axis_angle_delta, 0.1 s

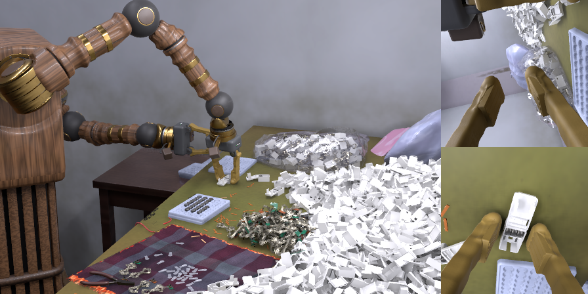R 545 -241 17, 14 9 -99, -56 83 0, 28. L 554 -145 84, 71 -71 0, 0 0 -100, 24. Camera -220 -1936 714, 38 87 -31, 91 -41 -1

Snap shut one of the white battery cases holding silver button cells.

right position: 0.0 0.0 -0.1; rotation: 0.21 -0.97 0.11 0.6; gripper: 1.4
left position: 0.0 0.0 0.0
